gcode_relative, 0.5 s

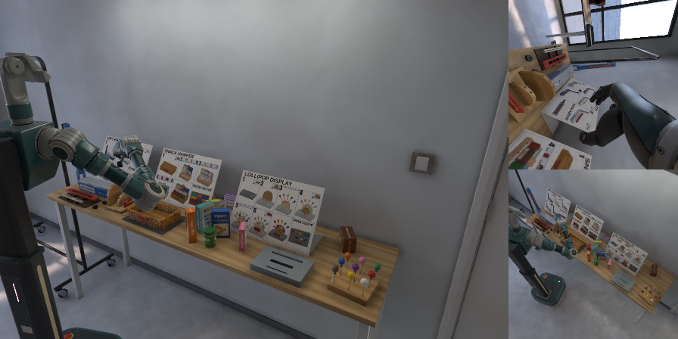R 519 -101 302, 74 6 -67, 8 98 17, 66, tips 15 6 124, 24 85 126, 6 88 125, -10 40 66, -21 40 60. Base. Camera -973 -1057 884, 91 18 -36, 20 -98 1

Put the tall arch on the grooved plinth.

G91 G1 X41.3 Y89.5 Z-51.6 A0.0 B0.0 C0.0 S41.5
M100 (thumb) 0.0 9.7 0.0
M100 (index) 0.5 -6.5 0.1
M100 (middle) 0.0 -9.2 0.1
